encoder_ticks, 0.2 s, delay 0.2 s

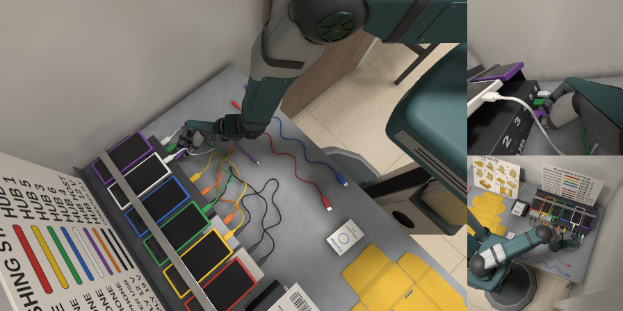R joints -48 80 92 -52 72, 458 493 41, -2 83 -55, 100 -4 -9, 4, tips 11 30 126, 17 55 127, 6 44 66. Torso joints 815. Base. Camera 152 502 719, 27 -16 -95, -64 -77 -5
1504,2957,3095,1455,2873,4,11,30,126,17,55,127,6,44,66,815,0,0,2048

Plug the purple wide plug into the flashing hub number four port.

1507,2948,3092,1493,2885,0,15,44,123,18,45,124,6,44,66,814,0,0,2048
